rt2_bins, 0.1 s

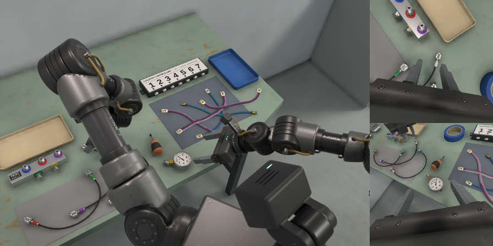R 429 276 136, -6 76 -65, 100 6 -1, 86. L 325 622 75, -9 48 -87, 98 18 0, 42. Camera -242 99 1124, 58 21 -78, 41 -91 6

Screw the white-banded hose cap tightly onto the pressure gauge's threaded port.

0 128 134 114 129 128 126 56 132 132 124 137 129 124 158
